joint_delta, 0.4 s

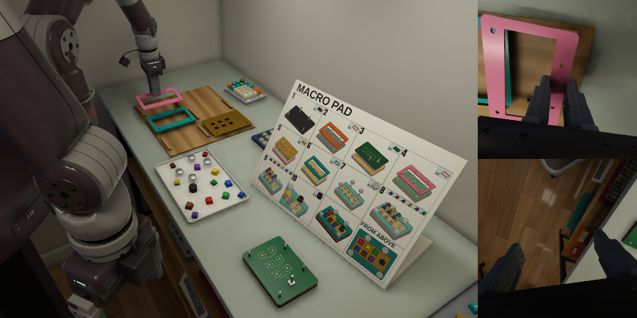R joints 0 10 18 130 0 22 17, 325 -188 242, -1 0 -100, 30 95 0, 94. L joints 89 59 26 57 0 38 -54, 70 681 68, 0 0 -100, -56 83 0, 22. Torso joints 862. Base. Camera 501 -426 683, -10 77 -63, 99 12 -1

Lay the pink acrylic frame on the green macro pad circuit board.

R499500500500501500500500 L402339615684497368477478 B500500500
